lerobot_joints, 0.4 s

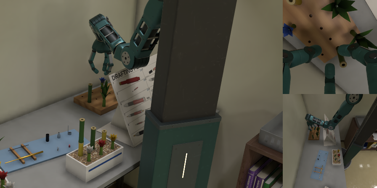R joints -14 19 90 -31 -87 -131, 514 49 166, -5 0 -100, -76 65 4, 32, tips 0 -25 152, 21 12 152, -21 12 152. Torso joints 802. Base. Camera -1278 756 988, 80 -41 -43, -41 -91 10
{"j1.pos": -13.8, "j2.pos": 19.2, "j3.pos": 89.9, "j4.pos": -31.1, "j5.pos": -86.8, "j6.pos": -131.0, "grip.pos": 22, "thumb_x.pos": 0.0, "thumb_y.pos": -24.5, "thumb_z.pos": 151.8, "index_x.pos": 21.2, "index_y.pos": 12.2, "index_z.pos": 152.3, "middle_x.pos": -20.9, "middle_y.pos": 12.1, "middle_z.pos": 152.0, "t1.pos": 802.4, "forward.pos": 0.0, "left.pos": 0.0, "turn_left.pos": 0.0}

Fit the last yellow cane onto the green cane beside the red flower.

{"j1.pos": -3.5, "j2.pos": 26.1, "j3.pos": 70.6, "j4.pos": -33.6, "j5.pos": -75.7, "j6.pos": -121.1, "grip.pos": 22, "thumb_x.pos": 0.0, "thumb_y.pos": -24.6, "thumb_z.pos": 151.8, "index_x.pos": 21.2, "index_y.pos": 12.4, "index_z.pos": 152.2, "middle_x.pos": -21.0, "middle_y.pos": 12.2, "middle_z.pos": 152.0, "t1.pos": 802.4, "forward.pos": 0.1, "left.pos": 0.0, "turn_left.pos": 0.0}
